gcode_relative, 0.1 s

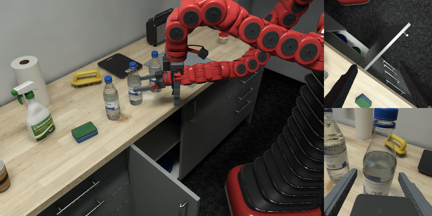R 800 -64 1022, 91 -25 -33, -27 -96 0, 80. L 661 269 1214, 0 0 -100, 0 100 0, 80. Camera 733 1032 1797, -3 -76 -64, -100 4 -1

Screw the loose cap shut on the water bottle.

T1 G91 G1 X8.1 Y-2.6 Z-2.8
